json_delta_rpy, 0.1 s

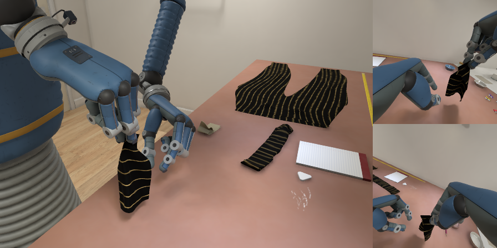R 600 -16 234, 10 17 -98, 99 0 11, 0, tips 26 60 199, 30 84 201, 11 72 101, -19 69 90. L 600 96 89, 12 -74 -66, -98 0 -18, 8, tips 26 -51 197, 29 -99 200, 11 -70 119, -18 -64 106. Camera 952 -403 521, -42 78 -46, 88 47 0

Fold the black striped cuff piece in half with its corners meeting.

{"left": {"position": {"x": 2.1, "y": -5.0, "z": -2.6}, "rotation": {"roll": -0.6, "pitch": 0.9, "yaw": -1.0}}}
